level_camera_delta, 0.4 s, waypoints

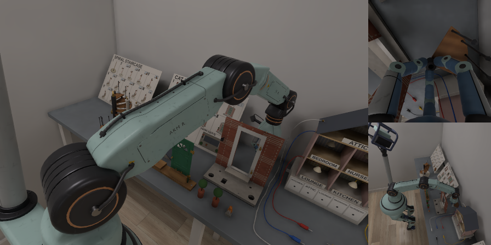R 382 524 669, 1 100 0, 100 -1 3, 15, tips 0 -13 146, 15 9 146, -14 8 146. Base. Camera 1418, 5 52 85, 100 -10 0

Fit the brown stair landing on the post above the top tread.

R463376515501466500485t500510495i487492493m514494493 B500500500
